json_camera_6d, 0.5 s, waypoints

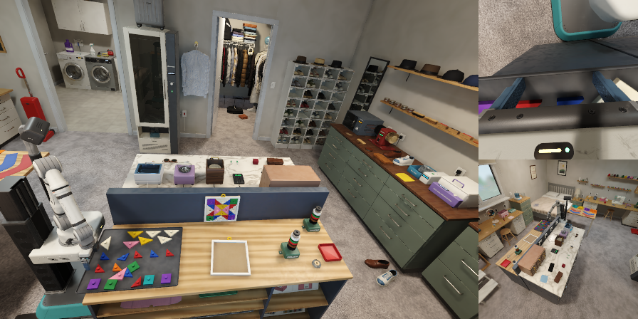R -835 562 1246, -15 84 53, -15 -54 83, 110. Base. Camera 1255, 13 -84 -53
{"arm": {"position": [-0.835, 0.562, 1.246], "rotation": [-0.978, -0.046, -0.203, -0.145, -0.544, 0.826], "gripper": 0.110}, "base": [0.000, 0.000, 0.000]}

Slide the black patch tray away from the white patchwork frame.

{"arm": {"position": [-0.888, 0.565, 1.227], "rotation": [-0.922, -0.210, -0.325, -0.168, -0.540, 0.825], "gripper": 0.110}, "base": [0.000, 0.000, 0.000]}
